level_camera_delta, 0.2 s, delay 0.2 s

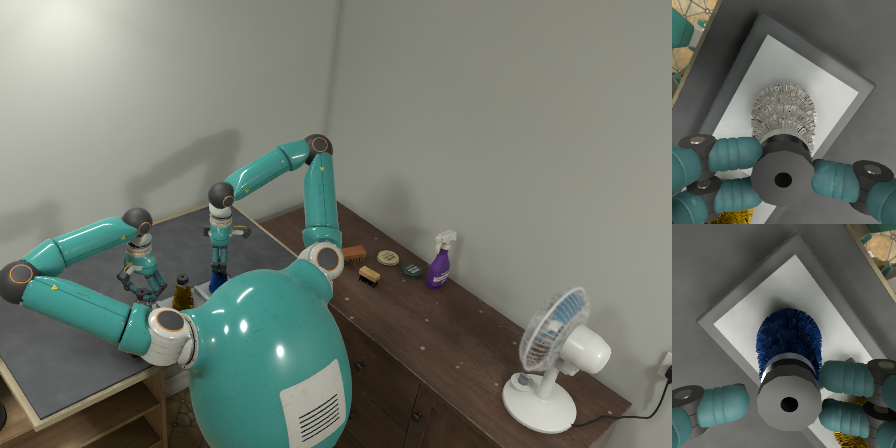R -199 1177 1491, -1 100 2, 10 2 -99, 35, tips 0 -26 129, 12 26 130, -12 25 131. L -377 1175 1328, 0 100 0, -94 0 34, 22, tips 0 21 129, 12 -19 130, -12 -17 130. Base. Camera 1323, 6 56 83, 99 -11 0

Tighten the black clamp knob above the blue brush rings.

R500500498501391498501t500500500i500500500m500501500 L499501500501609501485t500494497i500507498m500505498 B500500500
